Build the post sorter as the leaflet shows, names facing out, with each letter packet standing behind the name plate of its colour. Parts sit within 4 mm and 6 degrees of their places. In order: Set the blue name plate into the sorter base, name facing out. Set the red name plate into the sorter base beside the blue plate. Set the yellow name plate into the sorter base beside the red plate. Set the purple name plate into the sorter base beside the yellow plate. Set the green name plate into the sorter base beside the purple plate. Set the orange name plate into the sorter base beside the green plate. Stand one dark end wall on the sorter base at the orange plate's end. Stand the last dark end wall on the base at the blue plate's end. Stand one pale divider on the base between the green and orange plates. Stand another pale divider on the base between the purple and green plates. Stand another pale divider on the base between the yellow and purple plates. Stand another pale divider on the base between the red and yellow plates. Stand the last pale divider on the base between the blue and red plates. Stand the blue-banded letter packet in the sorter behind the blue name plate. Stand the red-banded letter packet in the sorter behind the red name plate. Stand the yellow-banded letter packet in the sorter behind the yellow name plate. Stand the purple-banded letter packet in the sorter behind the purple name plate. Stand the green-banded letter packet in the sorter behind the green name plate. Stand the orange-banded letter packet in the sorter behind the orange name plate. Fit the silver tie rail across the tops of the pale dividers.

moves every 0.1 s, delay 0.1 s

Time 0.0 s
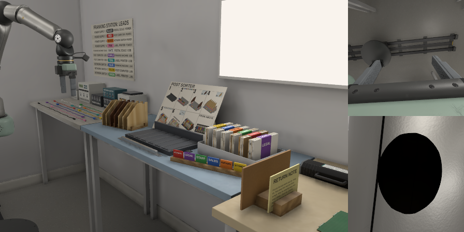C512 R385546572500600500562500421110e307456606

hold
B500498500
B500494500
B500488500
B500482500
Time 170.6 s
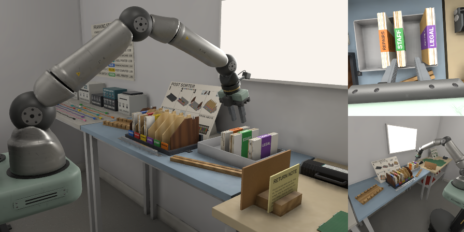C512 R565567530529593523563500422036e471481478

R531507475
R522512482
R512515491
R505513497
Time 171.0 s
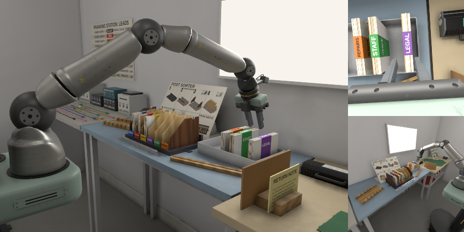C512 R577571520528593523563500422036e480490473

hold
hold
hold
R500500500
R500501500
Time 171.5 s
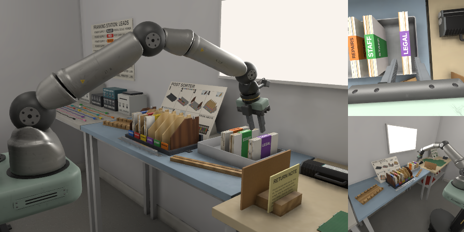C512 R578573520529593524563500422036e481492473

R500506500
R501513501
R502518501
R502520501
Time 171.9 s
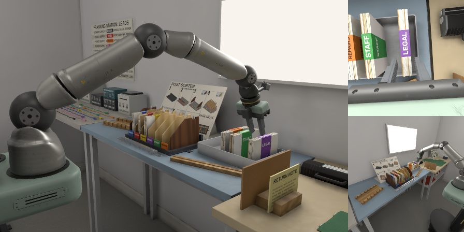C512 R578577520529593523563500422036e482493473

R501518501
R501512501
R500507501
R500504500
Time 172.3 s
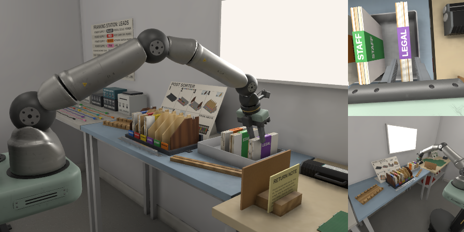C512 R579584520529593523563500422036e484497474

R500502500
hold
R500500500500500500464
hold
R500500500
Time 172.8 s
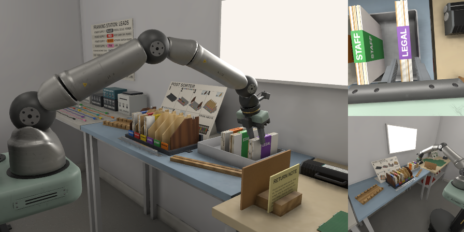C512 R579585520529593523563500422031e484497474

hold
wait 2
R500489500
R500476500
R500461500
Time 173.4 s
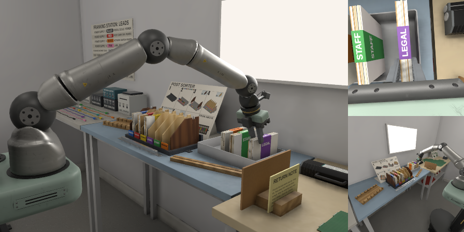C512 R579583520529593523563500422023e484496474

R500451500
R500447500
R499446501
R494448505
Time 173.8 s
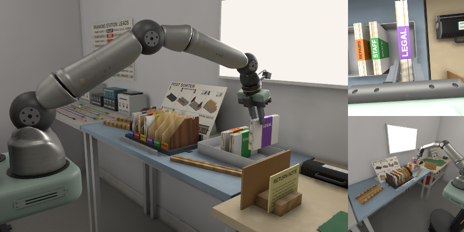C512 R579563520529593523563500422023e480490473

R487450510
R477458518
R467469525
R461482529
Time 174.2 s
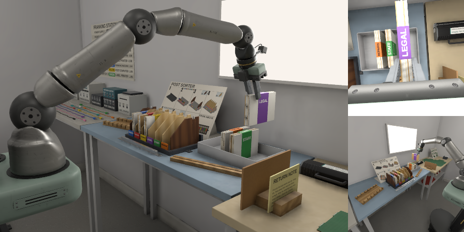C512 R573541525529593523563500422023e473481475

R458492531
R457498532
R456499532
R457499532
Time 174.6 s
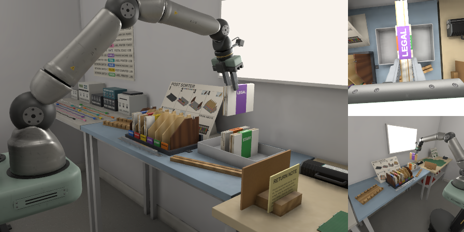C512 R554537539529593523563500422023e460470479

R457499532
R456500533
R456500532
R456499532
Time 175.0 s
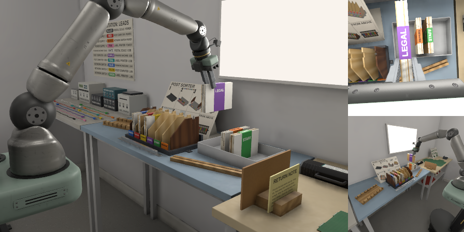C512 R535536553529593523563500422023e449464483

R456499532
R456500532
R457500532
R457500532
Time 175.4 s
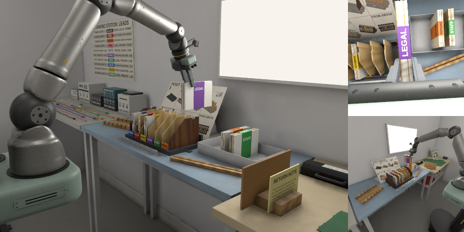C512 R515536567529593523563500422023e440461487

R457499533501499500500
R457501533
R458505531
R463516528
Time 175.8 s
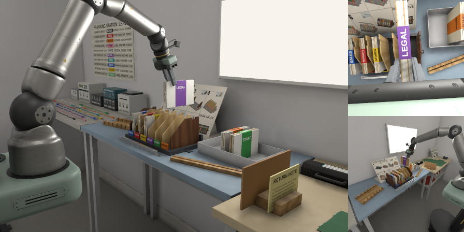C512 R496537582529593524563500423023e432461493

R471527523
R482540515
R491548508
R497551504
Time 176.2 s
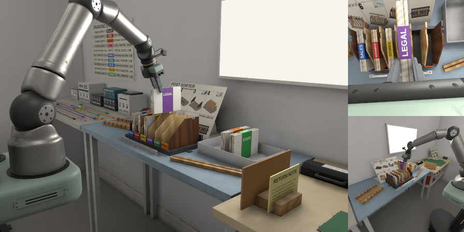C512 R482549592529593524563500423023e429464501

R500548501
R501536500
R501524500
R500512500
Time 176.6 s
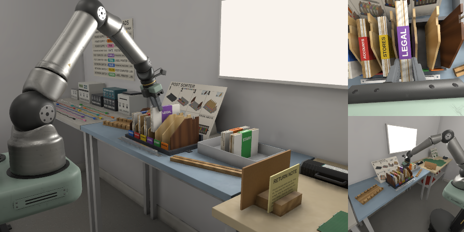C512 R482569593529593524564501423023e431470508

hold
hold
hold
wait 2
R500498500
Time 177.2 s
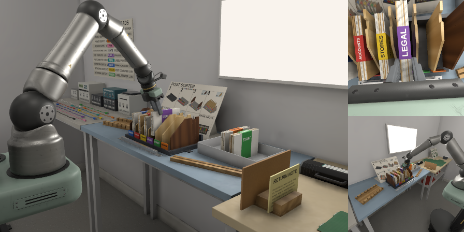C512 R482572593529593524564501423023e432471509

hold
hold
hold
R500508500
R500515500
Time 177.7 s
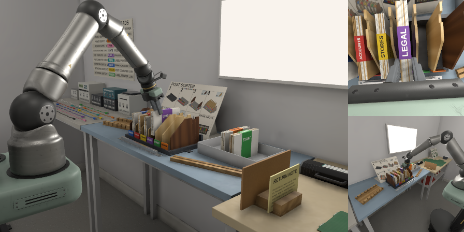C512 R482572593529593524564501423023e432471509

R500517500499500500500
R500515500
R500512500
R500507500
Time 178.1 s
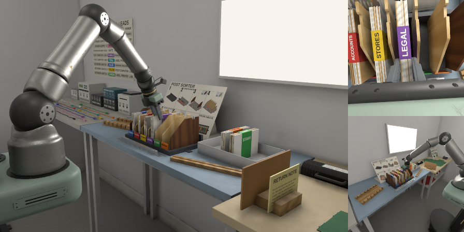C512 R482579593528593523564500423023e432474512

hold
hold
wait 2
R500501499
hold
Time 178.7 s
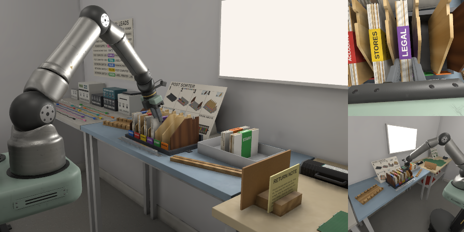C512 R482581593529593524564500423023e432475512

R500502499
hold
hold
R500500500500500500500
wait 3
R500500500500500500513
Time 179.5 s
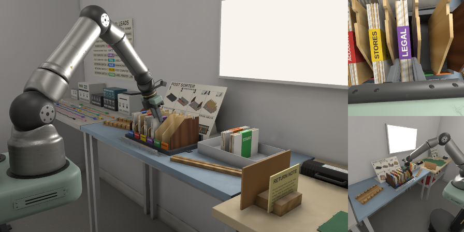C512 R482581593529593524564500423023e432475512

hold
hold
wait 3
R499497500
R499488500
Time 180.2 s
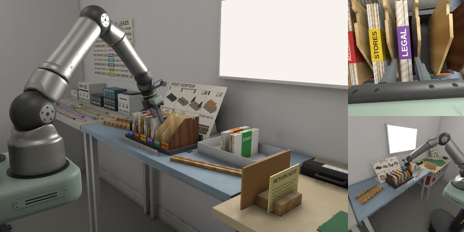C512 R482580593528593524564500423036e432475512

R501479499
R503471498
R508472495
R517482489
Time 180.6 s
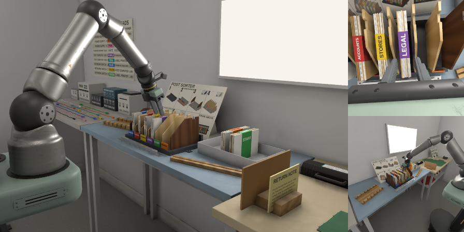C512 R483570593529593524564500423036e432471509

R528493482
R536497475
R541499471
R543500471
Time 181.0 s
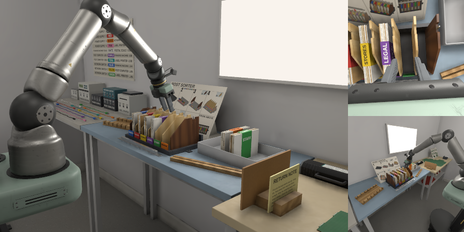C512 R496567583529593524564500423036e437469503

R543501471
R542500471
R542500471
R543500471
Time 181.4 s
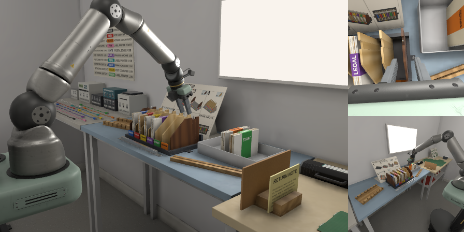C512 R515567570528593524564500423036e446469496

R543500470
R542500471
R542500471
R543500471500501499500
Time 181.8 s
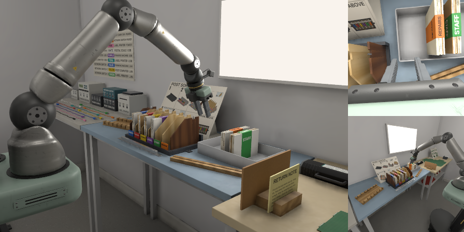C512 R534567557528593524564500423036e456472489

R543500470
R542500471
R540502472
R534506476
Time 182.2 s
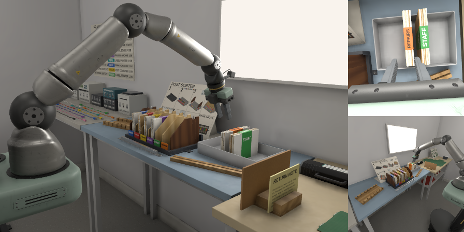C512 R554567544529593524563500422036e466478483

R526510483
R514514491
R506514496
R501508499
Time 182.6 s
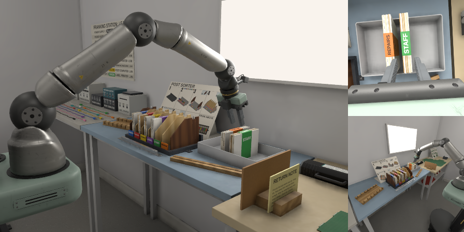C512 R563572537529593524563500422036e474484479

hold
hold
hold
R501511501
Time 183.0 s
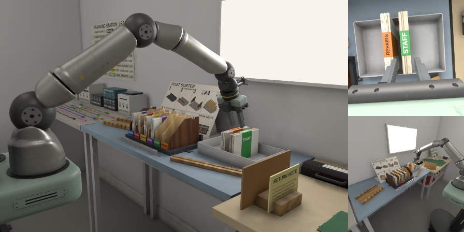C512 R563573537529593524563500422036e474485479

R502522502
R503525503
R503521502
R501513501
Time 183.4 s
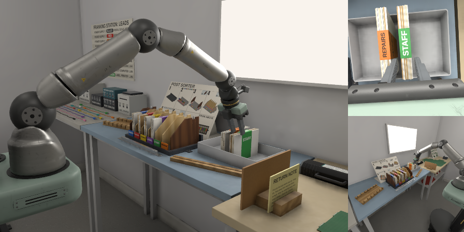C512 R564582538529593524563500422036e477489481

R500506500
hold
hold
R501500500500500500464
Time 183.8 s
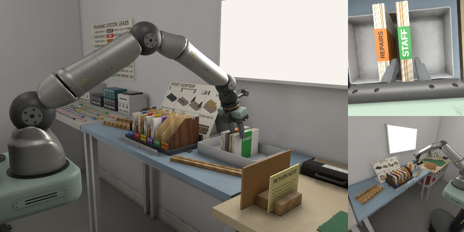C512 R564584538529593524563500422036e478491482

hold
hold
hold
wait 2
R500489500
